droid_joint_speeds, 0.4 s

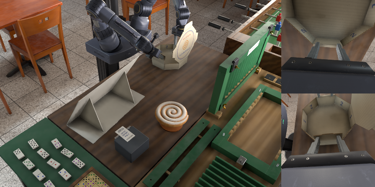R joints 23 30 23 99 15 55 -102, 466 -120 97, -1 70 -72, 100 1 0, 50. L joints -12 32 6 99 -26 58 -57, 462 120 63, 0 0 -100, -100 -2 0, 50. Torso joints 418. Base. Camera 1296 -1232 1046, -49 55 -68, 75 66 0

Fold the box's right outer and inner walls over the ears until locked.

[-0.61, -0.07, -0.23, -0.01, -0.52, -0.09, 0.71, 0.55, 0.00, 0.00, 0.00, 0.00, 0.00, 0.00, 0.00, 0.54, 0.000, 0.000, 0.000, 0.000]
